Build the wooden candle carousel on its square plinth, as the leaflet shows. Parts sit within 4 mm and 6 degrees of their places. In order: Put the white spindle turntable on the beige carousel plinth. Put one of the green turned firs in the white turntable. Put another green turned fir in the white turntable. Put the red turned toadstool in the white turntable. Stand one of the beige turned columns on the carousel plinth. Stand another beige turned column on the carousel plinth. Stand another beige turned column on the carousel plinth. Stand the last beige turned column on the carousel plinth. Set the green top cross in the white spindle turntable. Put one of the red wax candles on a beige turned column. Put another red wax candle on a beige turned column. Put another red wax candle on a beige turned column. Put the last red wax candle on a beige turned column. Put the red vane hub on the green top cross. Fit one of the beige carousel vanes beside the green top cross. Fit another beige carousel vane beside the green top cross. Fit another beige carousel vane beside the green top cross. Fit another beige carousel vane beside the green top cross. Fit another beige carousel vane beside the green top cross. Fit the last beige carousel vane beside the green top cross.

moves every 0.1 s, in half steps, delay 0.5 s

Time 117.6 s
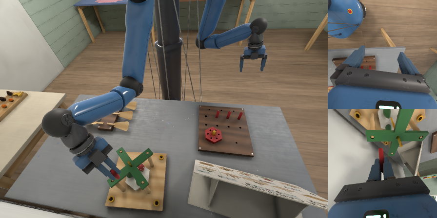C549 R446627287540586470560500580013e453606373 L613641435515598487594482471094e552620490

R504604500
R503598501
R503582501
R503564501
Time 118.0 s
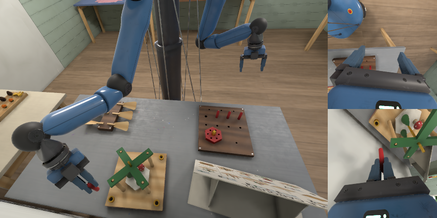C549 R431633280540586469563499578013e445598367 L613641435515598487594482471094e552620490

R503546501
R501532502
R501516502
hold
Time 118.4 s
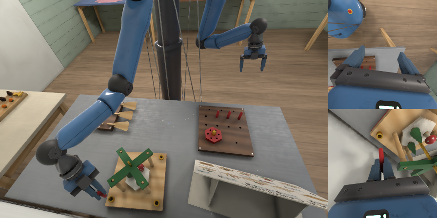C549 R430655280539586469563500578013e446600368 L613641435515598487594482471094e552620490

hold
R502500499
R502504499
R502510499502500499500
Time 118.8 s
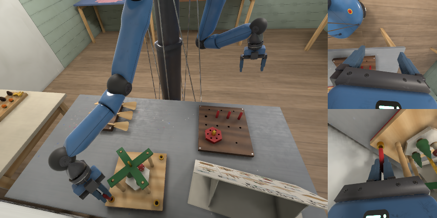C549 R430666280539587468563500577013e446599367 L613641435515598487594482471094e552620490

R502514499
R499516498
R500516500
R501510502
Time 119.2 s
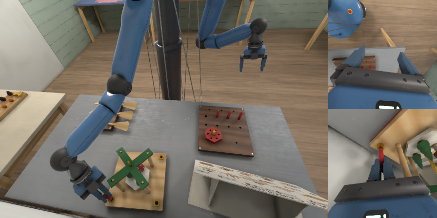C549 R431667280539587468563500577013e446599367 L613641435515598487594482471094e552620490

hold
hold
R500502500500500500510
R500502500500500500508
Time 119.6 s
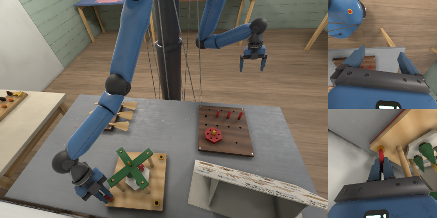C549 R431670280539587469563499577013e445597365 L613641435515598487594482471094e552620490

hold
hold
hold
hold
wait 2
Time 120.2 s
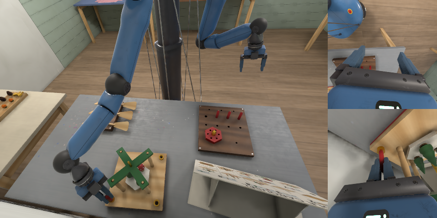C549 R431670280539587468563500577013e445597365 L613641435515598487594482471094e552620490

hold
hold
R500486500
R500470500
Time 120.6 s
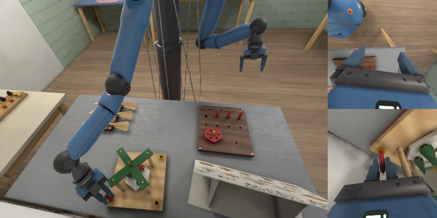C549 R431671280539587469563500577021e445597365 L613641435515598487594482471094e552620490

R501452502
R501434502
R500416500
R500404500500500500510
R500396500
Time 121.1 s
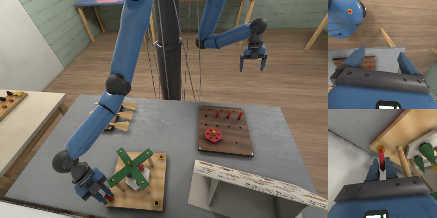C549 R431669279539587469563500577021e445597366 L613641435515598487594482471094e552620490

R507400502502500499500
R539430513505502502500
R574468528507504508500
R595494540510506509500
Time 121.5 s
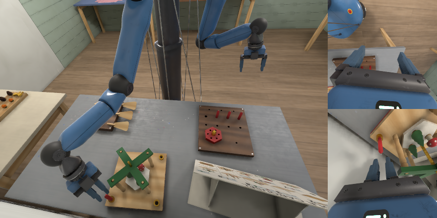C549 R431653280538587468564500577021e447600368 L613641435515598487594482471094e552620490

R601504542509506507500
R601510542507504506500
R599512543507504506500
R598514545508504505500
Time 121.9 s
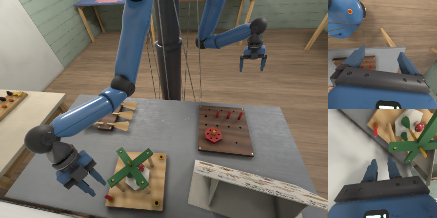C549 R436635282536588470565500576031e448601368 L613641435515598487594482471094e552620490

R596514546507504506500
R594514548506504504500
R595514550506502504500
R594514553506502504500
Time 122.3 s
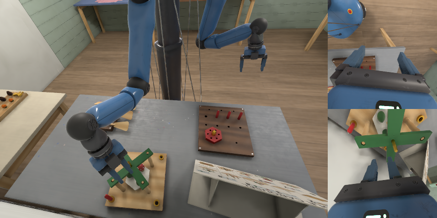C549 R458636291529592473568500573031e461610377 L613642435515598487594482471094e552620490

R591514556506504504500
R589516557506504504500
R588516559506502504500
R585516563506502504500
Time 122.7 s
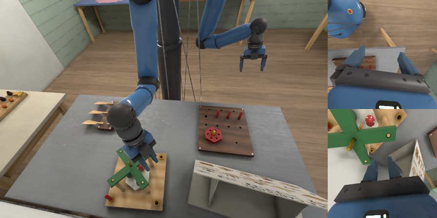C549 R479639302523594476571500571031e471616387 L613641435515598487594482471094e552620490

R584516565506504504500
R582518568506504504500
R579518571508504504500
R576518574507504502500
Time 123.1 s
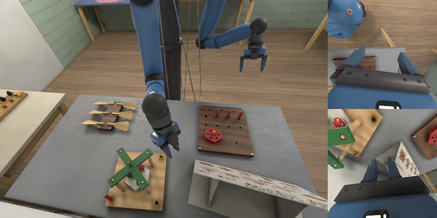C549 R499642315519596480572501569031e478619397 L613641435515598487594482471094e552620490

R574518575505502502500
R573520578506502504500
R574518579508504504500
R570520581508504504500
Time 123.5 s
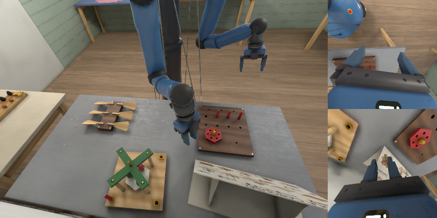C549 R517646330514598483574501567031e481621406 L613641435515598487594482471094e552620490

R568522581508504505500
R566522582508504505500
R567522584510504505500
R563524585510506505500
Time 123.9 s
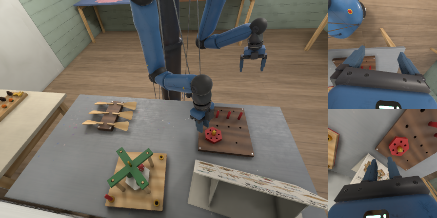C549 R533650347510599487576501565031e481622413 L613641435515598487594482471094e552620490

R559526580511506507500
R550532567510504505500
R538538550510504503500
R520538527
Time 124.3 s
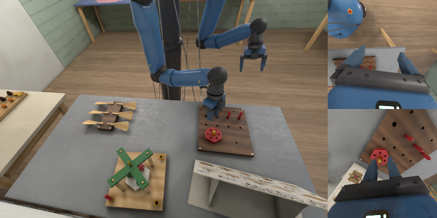C549 R548655365505599491578501562031e483622415 L613641435515598487594482471094e552620490

R507532506
R500518500
hold
hold
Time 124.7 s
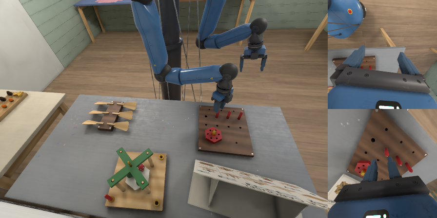C549 R559662382500600498581501559031e487621415 L613641435515598487594482471094e552620490

hold
R500508500
R500518500
R498528501
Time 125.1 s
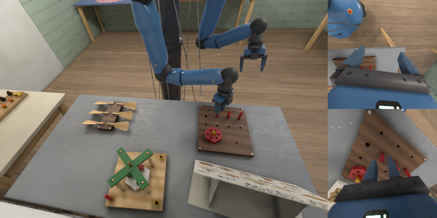C549 R561667384500600500581500558031e488621415 L613641435515598487594482471094e552620490

R498532501498500501500
R500528500
R500522500
R500512500
hold
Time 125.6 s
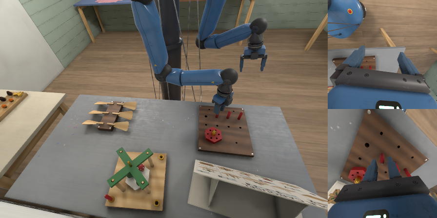C549 R561669384500600500581500558031e488621415 L613641435515598487594482471094e552620490

hold
R500498500499500498469
hold
R500500500500500500500
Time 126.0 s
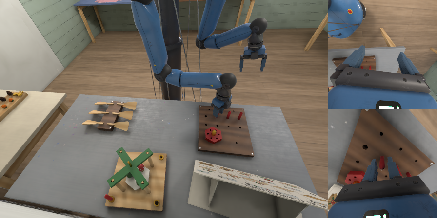C549 R560676384500600499581501558031e487621415 L613641435515598487594482471094e552620490

hold
hold
hold
hold
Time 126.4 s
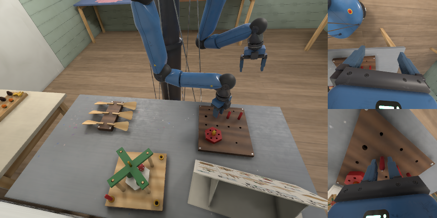C549 R561676384501600499581500558031e487622416 L613641435515598487594482471094e552620490

hold
hold
hold
R500488500
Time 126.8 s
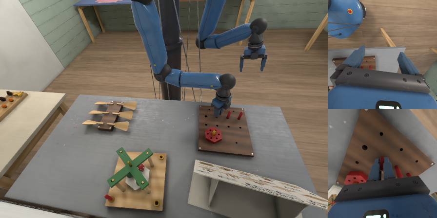C549 R561676384500600499581500558013e487622415 L613641435515598487594482471094e552620490

R498476501
R497468497
R493464492
R481460477500502500500
R468460460500506500500
R453464441501508502500
R442468428501506502500
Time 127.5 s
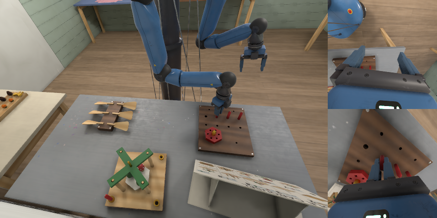C549 R560672384501600499581500558013e487622415 L613641435515598487594482471094e552620490

R438472423500506500500
R437478421500506500500
R434482420499506503500
R435484417
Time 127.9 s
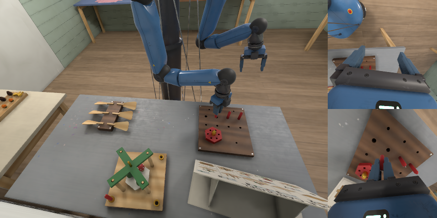C549 R554663375501600499583500555013e486622414 L613641435515598487594482471094e552620490

R437486416498504501500
R437488416497506499500
R435490415
R435492415498504501500
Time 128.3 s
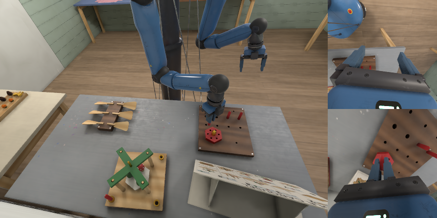C549 R540658357501600500586499552013e485621411 L613641435515598487594482471094e552620490

R434494418499506503500
R432496419501504504500
R432496419501504502500
R434498418500504500500
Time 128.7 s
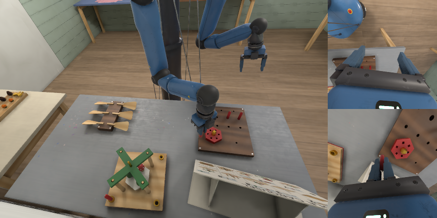C549 R528655341501600499587499549013e485621406 L613641435515598487594482471094e552620490

R434500418498504501500
R434500418498506501500
R434502418499506503500
R435506417499506503500
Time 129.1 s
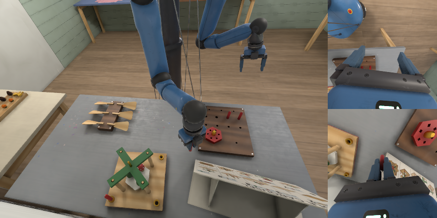C549 R513654323500600500589500546013e486618396 L613641435515598487594482471094e552620490

R435510417500506500500
R436512419500506500500
R439518422498506501500
R447524430498506501500
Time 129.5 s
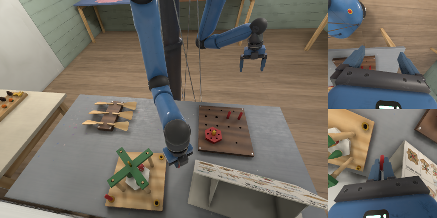C549 R499654305501600500590499543013e484614383 L613641435515598487594482471094e552620490

R460530449498506501500
R475534467
R490532484
R498526494
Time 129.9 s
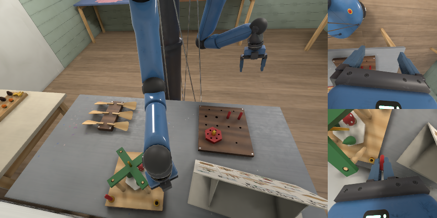C549 R485657287500600501592500539013e480606368 L613641435515598487594482471094e552620490

R500514500
hold
hold
R500502500
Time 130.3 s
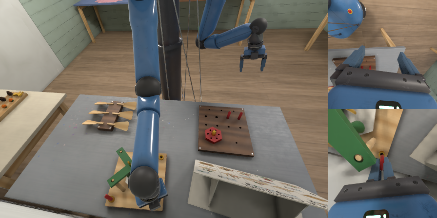C549 R477664277500600501593500536013e476596357 L613641435515598487594482471094e552620490

R500506500499500498500
R500510500
R500516500
R500518500
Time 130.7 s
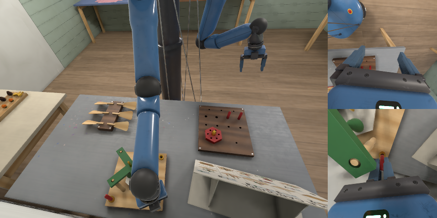C549 R477667277500600500593500536013e476596356 L613641435515598487594482471094e552620490

R500516500
R500508500
hold
hold
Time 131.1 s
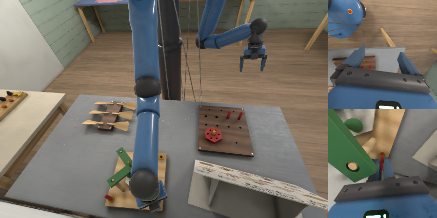C549 R477669277501600500593499536013e476595356 L613641435515598487594482471094e552620490

R500502500500500500510
R500502500500500500508
hold
hold
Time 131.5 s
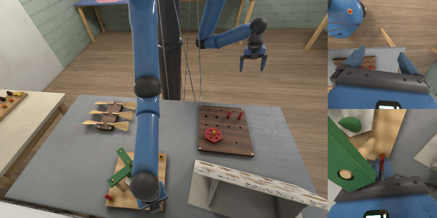C549 R477671277501600499593500536013e476595355 L613641435515598487594482471094e552620490

R500502500
hold
hold
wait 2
R500486500
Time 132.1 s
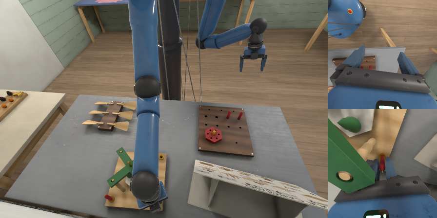C549 R477671277501600499593500536021e476595355 L613642435515598487594482471094e552620490

R500470500
R500454500
R501438502
R503420503
R510414511500496500510
R530428536497486499500
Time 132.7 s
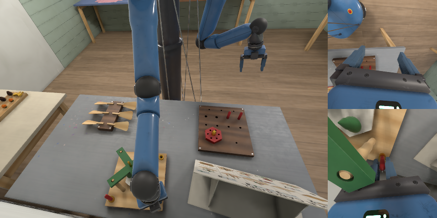C549 R477670277501600499593500536021e476595355 L613641435515598487594482471094e552620490

R552448560494478496500
R566466574492476496500
R569476579492478496500
R572482580494482496500
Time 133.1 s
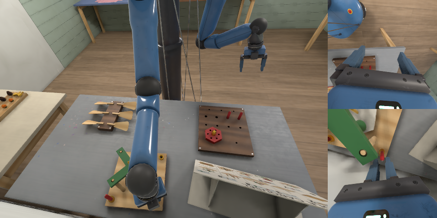C549 R477657277501600499593500536021e476597357 L613641435515598487594482471094e552620490

R573486578494482496500
R576490574493482494500
R579492571492484495500
R578492574492486495500
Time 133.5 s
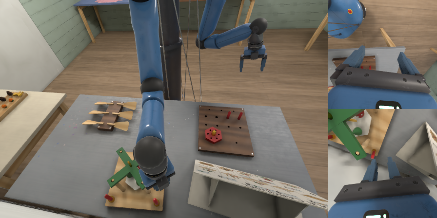C549 R487644288503600494588500548031e479606368 L613641435515598487594482471094e552620490

R577492576492486495500
R575496577493484494500
R574498579498486494500
R571500583499486496500
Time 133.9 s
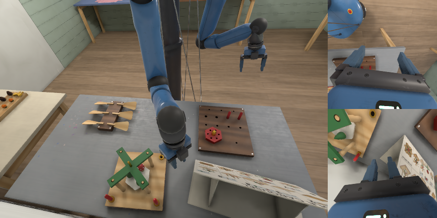C549 R503641305507599489580501559031e483614383 L613641435515598487594482471094e552620490

R569502583499486496500
R567504584500486496500
R565504585503486497500
R564506587502486499500
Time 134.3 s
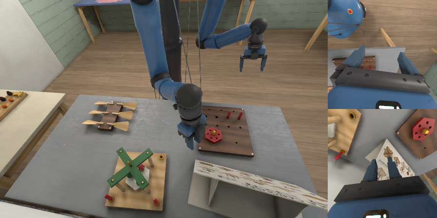C549 R519639322512598483573502568031e485619397 L613641435515598487594482471094e552620490

R564508587501484497500
R567510584500484496500
R571512583498484494500
R572512580498484494500
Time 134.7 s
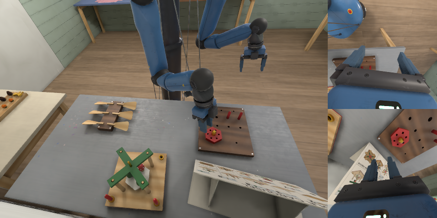C549 R535639343517597484565501576031e484621409 L613641435515598487594482471094e552620490

R572514580498482494500
R572520580497480492500
R569524577497480491500
R558528566497480491500
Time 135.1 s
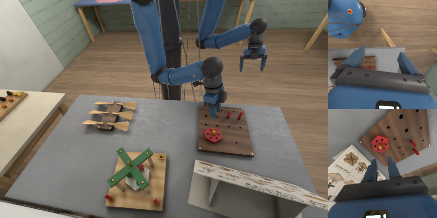C549 R547640359519597486558500582031e483622413 L613641435515598487594482471094e552620490

R547532553499480492500
R532530535500486496500
R517526517499492498500
R507516506
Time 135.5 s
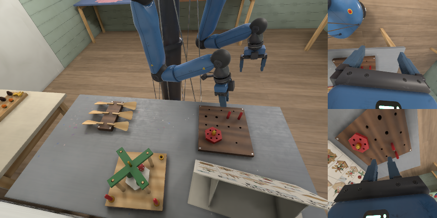C549 R563644377525596486546501589031e483622416 L613641435515598487594482471094e552620490

R503506501501500497500
hold
hold
B500500499
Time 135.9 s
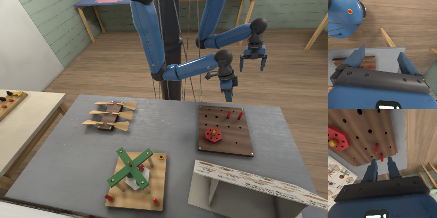C549 R573650389531594488534500594031e483622418 L613641435515598487594482471094e552620490

B501506491
B502517476
B504528459
B506536446
